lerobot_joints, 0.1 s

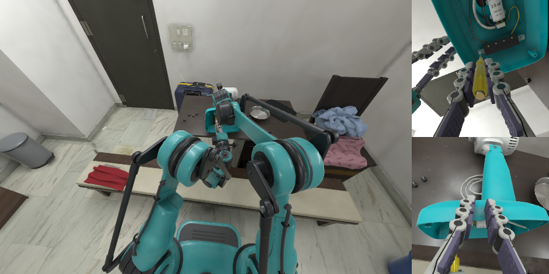R joints -17 30 112 -20 48 -154, 769 -22 213, 72 -4 -70, -4 -100 2, 17. L joints -31 38 158 -81 41 -15, 659 -6 156, 98 17 -11, -13 12 -98, 14. Torso joints 13. Camera 50 7 766, 64 6 -77, 9 -100 0
{"right_j1.pos": -16.9, "right_j2.pos": 30.0, "right_j3.pos": 112.3, "right_j4.pos": -19.9, "right_j5.pos": 47.5, "right_j6.pos": -153.7, "right_grip.pos": 15, "left_j1.pos": -31.1, "left_j2.pos": 38.1, "left_j3.pos": 158.0, "left_j4.pos": -80.7, "left_j5.pos": 41.3, "left_j6.pos": -15.3, "left_grip.pos": 12, "t1.pos": 13.5}

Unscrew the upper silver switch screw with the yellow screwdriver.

{"right_j1.pos": -16.8, "right_j2.pos": 30.2, "right_j3.pos": 112.4, "right_j4.pos": -19.4, "right_j5.pos": 47.9, "right_j6.pos": -153.9, "right_grip.pos": 15, "left_j1.pos": -30.8, "left_j2.pos": 38.0, "left_j3.pos": 157.5, "left_j4.pos": -80.6, "left_j5.pos": 41.2, "left_j6.pos": 18.4, "left_grip.pos": 0, "t1.pos": 13.3}
